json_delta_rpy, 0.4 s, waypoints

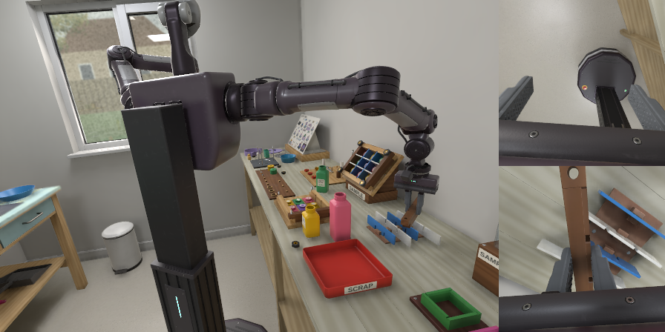R 261 -659 123, 0 -1 -100, 35 94 -1, 19. L 443 256 406, 0 0 -100, 0 -100 0, 110. Base. Camera -612 -507 552, 86 41 -30, 40 -91 -10

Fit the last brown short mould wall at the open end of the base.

{"right": {"position": {"x": 52.8, "y": 104.2, "z": -0.1}, "rotation": {"roll": 0.5, "pitch": 0.1, "yaw": 34.4}, "grip": 0.08}, "left": {"position": {"x": 0.3, "y": 0.1, "z": 0.0}, "rotation": {"roll": -0.1, "pitch": -0.1, "yaw": 0.0}}, "base": {"forward": -0.3, "left": 0.0, "turn_left": 0.0}}
